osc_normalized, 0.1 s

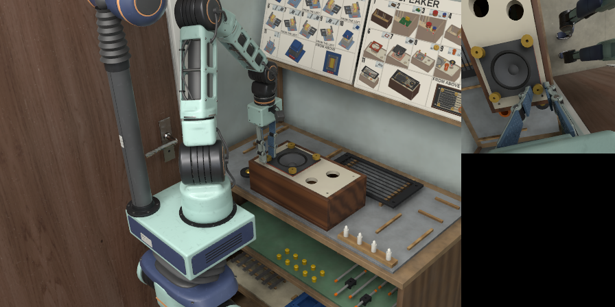R 396 161 151, 0 0 -100, -100 -7 0, 31. Base. Camera -675 -999 1090, 54 67 -51, 75 -65 -7

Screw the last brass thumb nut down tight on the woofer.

[0.000, 0.000, 0.000, -0.001, 0.000, 0.329, 0.56, 0.000, 0.000, 0.000]
